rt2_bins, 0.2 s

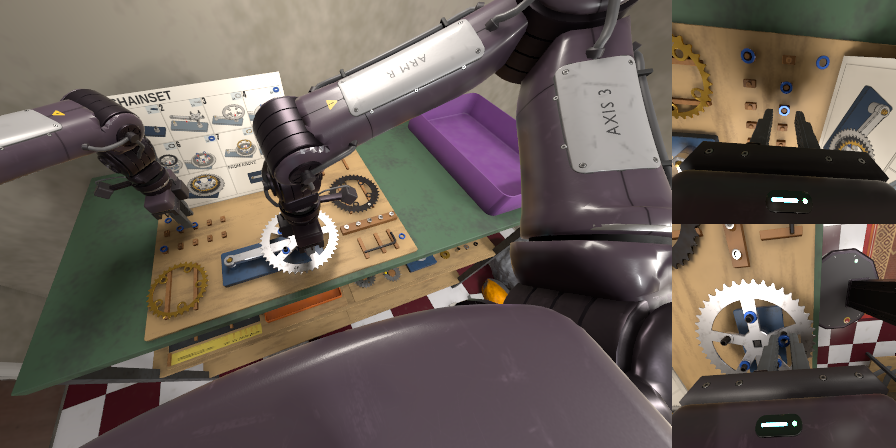R 374 -46 948, 0 0 -100, -100 0 0, 16. L 584 235 904, -1 0 -100, 100 0 -1, 31. Base. Camera 124 -23 1388, 53 -19 -83, -33 -94 0

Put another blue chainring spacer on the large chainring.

0 128 128 125 128 128 128 255 128 128 128 128 128 128 184 128 128 128
